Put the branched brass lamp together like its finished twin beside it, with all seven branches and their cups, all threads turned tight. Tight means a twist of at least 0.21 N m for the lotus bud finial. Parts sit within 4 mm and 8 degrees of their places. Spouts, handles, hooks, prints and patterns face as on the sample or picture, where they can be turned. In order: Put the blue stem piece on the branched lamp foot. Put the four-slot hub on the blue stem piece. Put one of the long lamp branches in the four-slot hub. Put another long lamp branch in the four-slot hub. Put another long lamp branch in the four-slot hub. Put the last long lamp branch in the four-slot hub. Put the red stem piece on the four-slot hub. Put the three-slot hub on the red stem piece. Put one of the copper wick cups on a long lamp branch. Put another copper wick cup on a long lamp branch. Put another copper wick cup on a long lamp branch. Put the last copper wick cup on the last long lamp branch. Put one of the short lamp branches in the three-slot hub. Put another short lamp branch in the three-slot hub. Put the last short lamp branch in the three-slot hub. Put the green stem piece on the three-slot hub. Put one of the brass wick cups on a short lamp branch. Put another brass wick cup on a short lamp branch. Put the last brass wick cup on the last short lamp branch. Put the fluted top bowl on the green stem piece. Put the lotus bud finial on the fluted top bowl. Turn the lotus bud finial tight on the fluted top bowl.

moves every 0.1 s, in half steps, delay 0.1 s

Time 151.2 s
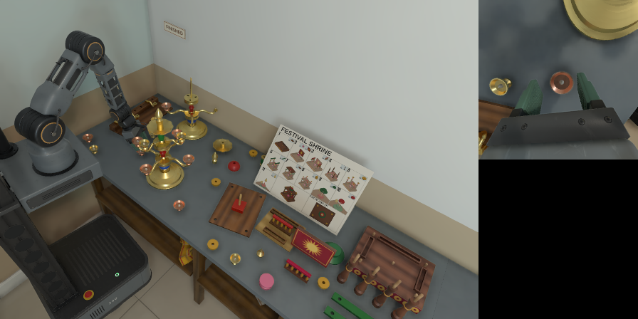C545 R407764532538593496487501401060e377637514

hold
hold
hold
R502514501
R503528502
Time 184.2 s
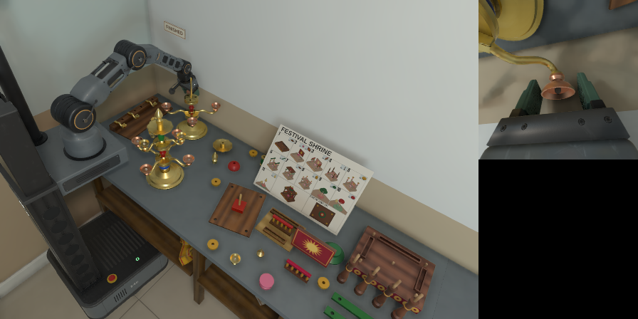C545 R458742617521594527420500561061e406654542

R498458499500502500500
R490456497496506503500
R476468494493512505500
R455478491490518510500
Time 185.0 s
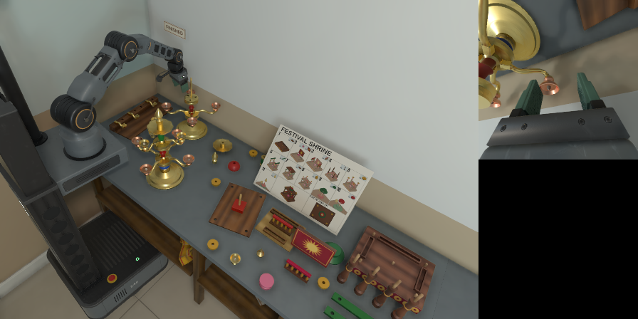C545 R442732614513598512435499576061e400645541

R423502489486530522497
R429506492487530523500
R435508498487530523500
R442514502489530524500
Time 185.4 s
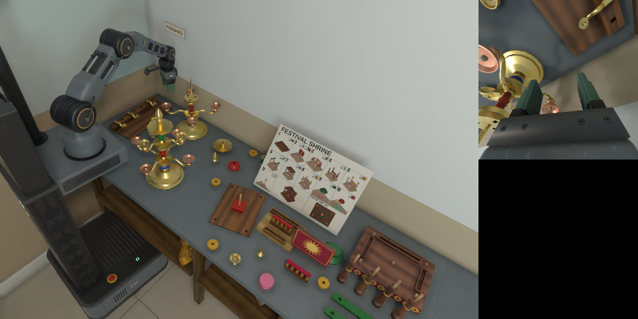C545 R426732611499600500454499589061e395644543

R447518505491530525497
R454520509492530523500
R456522512494530524497
R459526516495532525500
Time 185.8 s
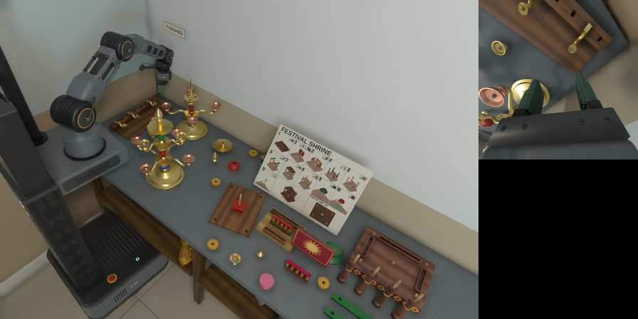C545 R415736613482598495475500597052e394648545

R462528515496532523497
R465528517499530522500
R463528521501530523497
R465528522501532526500
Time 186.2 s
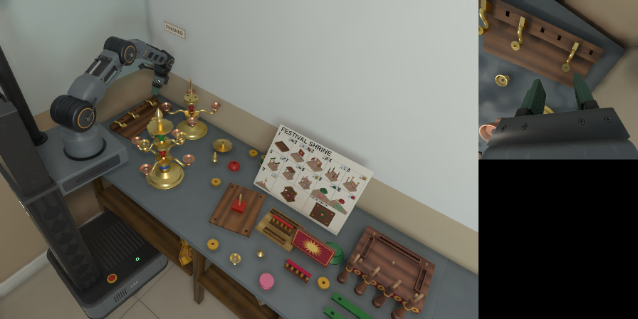C545 R407742616464593499497499600046e395654548

R465528522502532524497
R468528521505530524500
R468528521505530524497
R469528522507530524500
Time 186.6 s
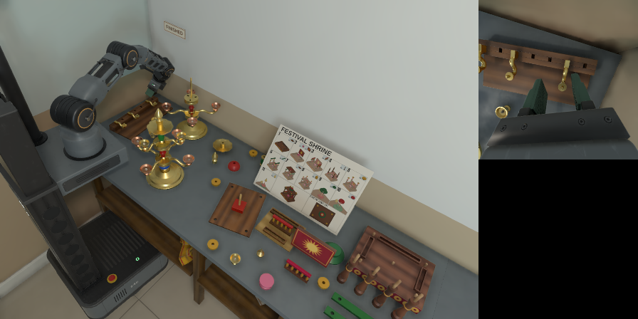C545 R399748621449585511520499598040e396660550

R469528522507530524497
R473526524510528524500
R477524521509526521497
R482516515507520516500
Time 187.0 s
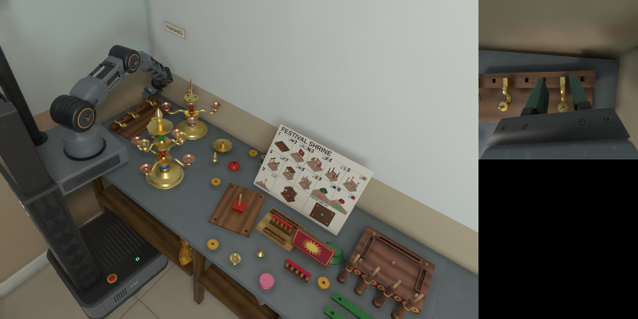C545 R393754626439574527540500591034e397664551

R488510509506512510497
R495506504504506505500
R499502502
hold
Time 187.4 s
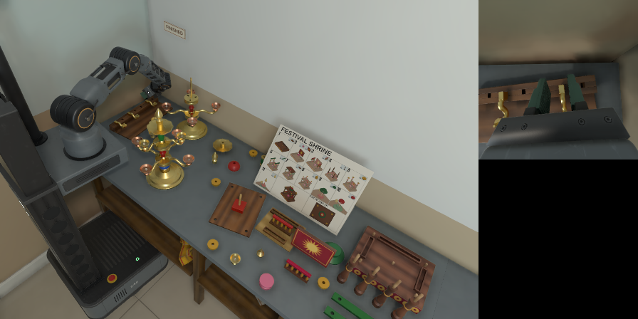C545 R391756628437569535548499588031e397666552

hold
hold
R500522500499504502500
R501544503499506502500
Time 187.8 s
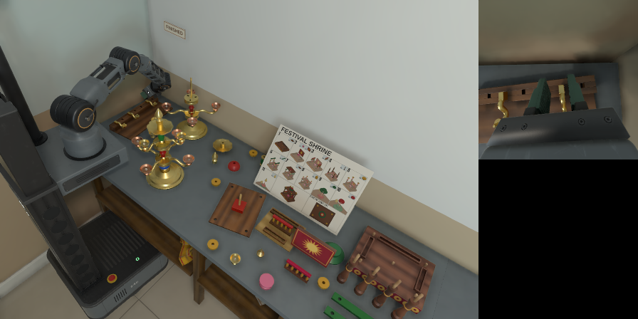C545 R391756628437569535548499588031e397666552

R501550503
R500538500
R499522497
hold
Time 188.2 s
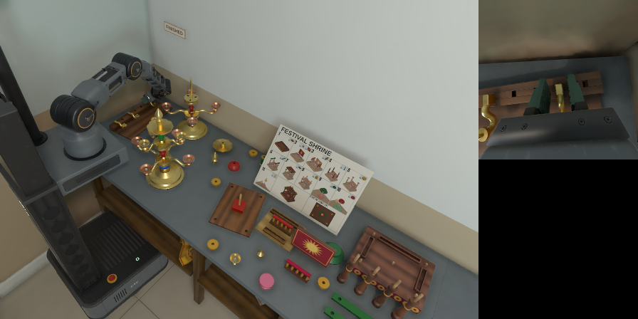C545 R391765628437569536550500587031e398673553

hold
R500500500500500500469
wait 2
R500500500
hold
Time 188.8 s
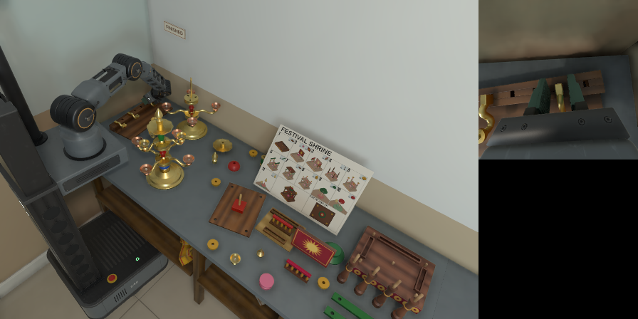C545 R391766628437569536550500587031e398674553

hold
hold
hold
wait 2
R500480500500500500505
